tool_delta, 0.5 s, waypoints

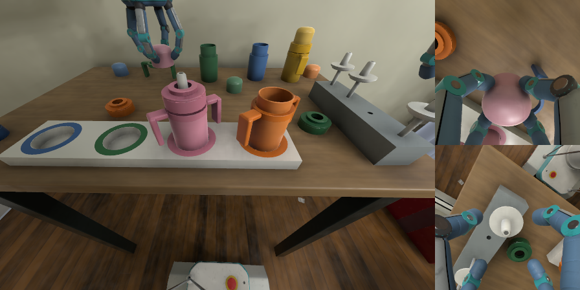R 297 57 176, 0 100 0, -98 0 22, 69, tips 0 -42 123, 41 0 123, 0 41 123, -42 0 123. L -124 83 365, 0 100 1, 11 -1 99, 39, tips 0 25 122, 26 0 122, 0 -27 122, -27 0 122. Base. Camera 1001, 0 71 71, 100 0 0

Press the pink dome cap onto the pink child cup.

R500500500500500500501t500500500i500500500m500501500r500500500 L429381445501500504485t500476487i465500479m500535479r535500479
